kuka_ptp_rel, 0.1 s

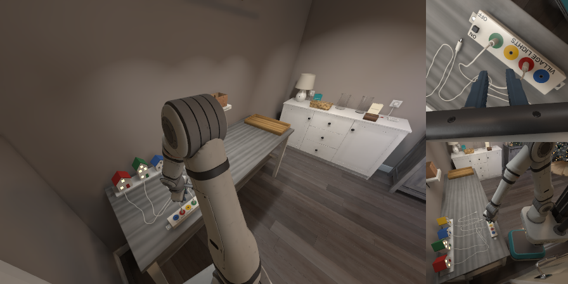R joints -10 19 132 -39 23 -10, 479 21 917, 22 -21 -95, -80 52 -30, 24. Torso joints 500. Base. Camera 2 108 1551, 74 -39 -55, -47 -88 0

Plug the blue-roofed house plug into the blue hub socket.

PTP_REL {A1 -0.31, A2 1.93, A3 -3.52, A4 1.51, A5 5.64, A6 -0.30}
GRIP(40.2)
